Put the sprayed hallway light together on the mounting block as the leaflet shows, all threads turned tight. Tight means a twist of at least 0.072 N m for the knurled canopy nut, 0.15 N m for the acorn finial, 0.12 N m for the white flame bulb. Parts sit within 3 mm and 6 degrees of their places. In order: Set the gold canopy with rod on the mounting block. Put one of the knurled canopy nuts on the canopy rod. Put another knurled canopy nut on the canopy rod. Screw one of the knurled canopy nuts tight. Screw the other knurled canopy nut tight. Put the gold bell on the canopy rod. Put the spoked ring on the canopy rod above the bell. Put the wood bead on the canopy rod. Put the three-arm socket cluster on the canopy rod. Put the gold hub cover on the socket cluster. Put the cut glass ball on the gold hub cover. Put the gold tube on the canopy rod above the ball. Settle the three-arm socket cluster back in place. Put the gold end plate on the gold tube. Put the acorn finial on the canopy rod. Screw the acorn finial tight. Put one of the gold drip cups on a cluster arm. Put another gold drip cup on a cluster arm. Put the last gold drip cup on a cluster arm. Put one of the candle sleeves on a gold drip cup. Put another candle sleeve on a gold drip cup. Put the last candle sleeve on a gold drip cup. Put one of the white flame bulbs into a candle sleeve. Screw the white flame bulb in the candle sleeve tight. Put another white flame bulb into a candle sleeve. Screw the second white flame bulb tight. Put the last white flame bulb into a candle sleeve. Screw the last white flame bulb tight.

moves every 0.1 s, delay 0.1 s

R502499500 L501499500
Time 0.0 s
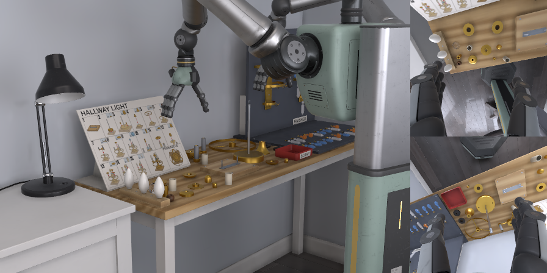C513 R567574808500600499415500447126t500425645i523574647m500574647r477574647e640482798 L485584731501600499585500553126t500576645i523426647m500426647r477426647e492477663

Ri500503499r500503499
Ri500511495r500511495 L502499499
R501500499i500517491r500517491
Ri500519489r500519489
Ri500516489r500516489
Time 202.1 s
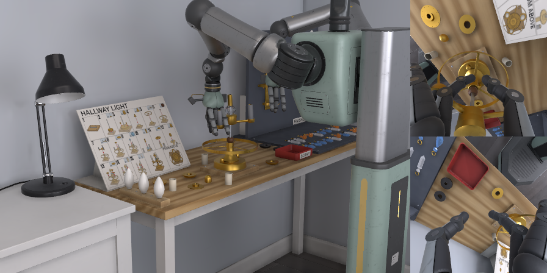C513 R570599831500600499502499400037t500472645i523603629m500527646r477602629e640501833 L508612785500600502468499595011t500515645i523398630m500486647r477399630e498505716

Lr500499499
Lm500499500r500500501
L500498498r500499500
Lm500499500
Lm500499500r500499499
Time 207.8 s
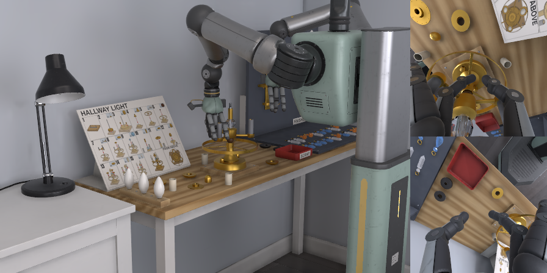C513 R570599831500600499502499400037t500472645i523603629m500527646r477602629e640501833 L508617789501600502468499595010t500515645i523398630m500487647r477397629e499509720

hold
hold
hold
L498494502t500503500m500496500
L497487506t500507500m500492500
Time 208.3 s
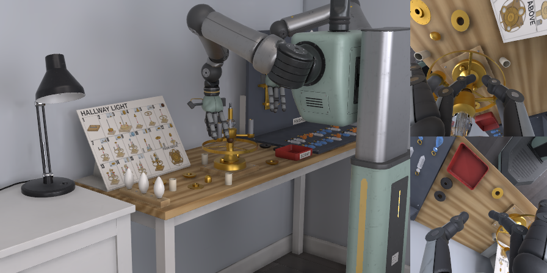C513 R570599831500600499502499400037t500472645i523603629m500527646r477602629e640501833 L507616789501600502468499595011t500515645i523398630m500487647r477397629e499509720

L497483509t500510500m500490500
L497481509
L496479508
L495476507m500498500
L497473502500497500500
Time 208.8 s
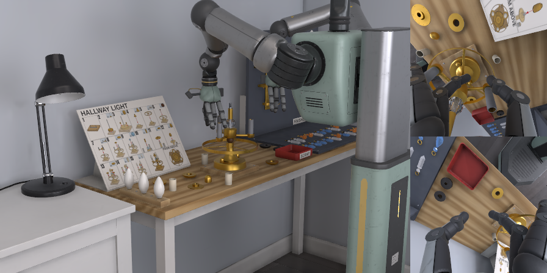C513 R570600831500600499502499400037t500472645i523603629m500527646r477602629e640501833 L505606795501600502469499595030t500525645i523398630m500477647r477397629e503505722

L500472494500493500500e504485494
L506481478500483499500e494487484
L512489465500474499500e483493474
L515494458499470499500
L516495457499469499500
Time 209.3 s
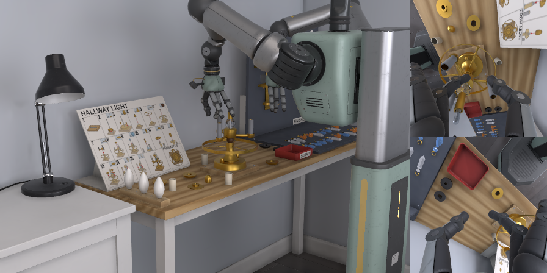C513 R570599831500600499502499400037t500472645i523603629m500527646r477602629e640501833 L509597783501600502438499578031t500525645i523398630m500477647r477398629e498499711

L514497464499473499500
L510500473499480499500
L506508484499488500500
L503515492500494500500
L502518497
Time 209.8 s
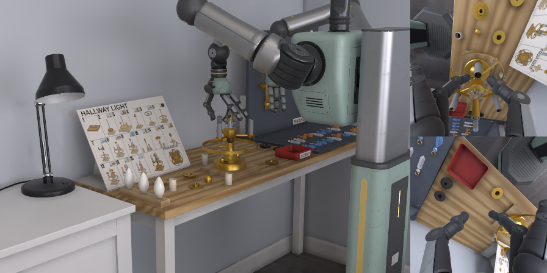C513 R570599831500600499502499400037t500472645i523603629m500527646r477602629e640501833 L514598771501600501416500554031t500525645i523398630m500477647r477397629e492500702

L501516499
L500509499
L500502499500500500500
hold
hold
hold
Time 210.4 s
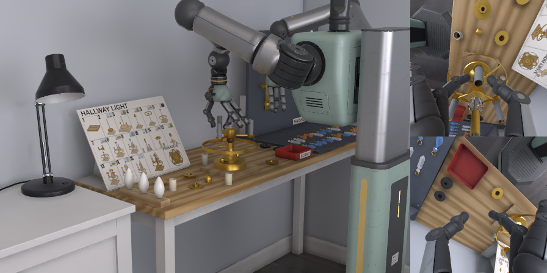C513 R570599831500600499502499400037t500472645i523603629m500527646r477602629e640501833 L514604770501600501416500554031t500525645i523398630m500477647r477397629e491504704

hold
L501500499t500498500i500499499m500502500
Lt500495500m500505500
L501499500m500505500
Lt500495500m500505500
Lt500495500m500505500
Lt500499500m500503499
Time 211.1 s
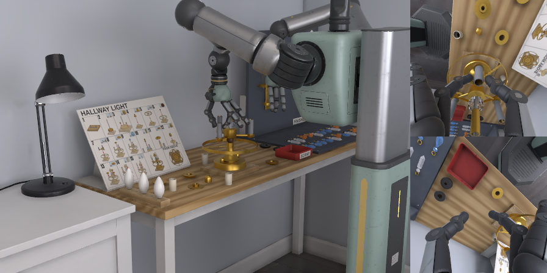C513 R570599831500600499502499400037t500472645i523603629m500527646r477602629e640501833 L514604771501600501416500554019t500519645i523399631m500483647r477397629e491504704

Lt500495498i500500499m500508497r500503502
L501500498500499500500t500492497i500503503m500513495r500506505
L503500497500496500500t500490497i500506505m500514495r500506505
L505499496500492500500i500507505r500506505
L507499495500488500500i500507505r500506505
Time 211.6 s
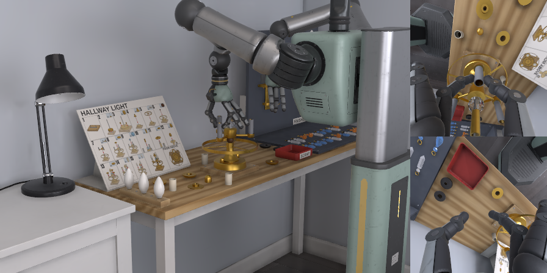C513 R570599831500600499502499400037t500472645i523603629m500527646r477602629e640501833 L515604770501600501412501548014t500517644i523405636m500486646r477404634e491504704

L509499494500485500500i500506504r500507505e500500500
L510499495500484500500t500492497i500507504r500507504
L510499496500485500500i500506504m500512495r500507504
L508499496500488499500t500493497i500506503r500507504
L506499497500492499500i500505502m500511496r500507504
